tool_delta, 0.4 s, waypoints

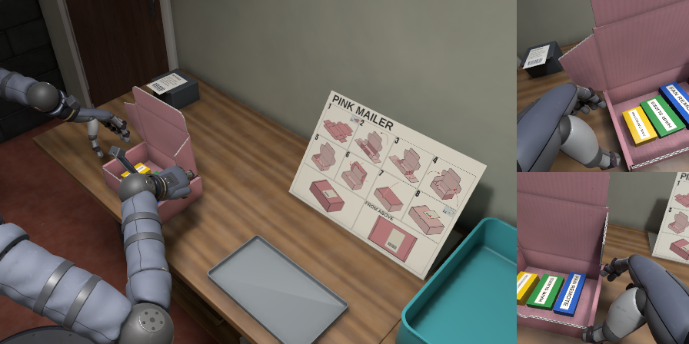R -230 855 880, -27 86 43, 75 -9 65, 84, tips 15 -2 124, 24 96 126, 6 96 125, -10 40 66, -21 39 59. L -403 868 1067, 31 91 -27, -62 -2 -78, 74, tips 11 -3 125, 21 -89 126, 4 -96 125, -12 -97 122, -28 -97 106. Base. Camera 1750, 0 67 74, 100 0 0

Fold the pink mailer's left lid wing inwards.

R488511499514487501501t500500500i500501500m500501500r500500500l500500500 L460489460496521515509t503505500i500494499m500500500r500500500l500500500 B500500500
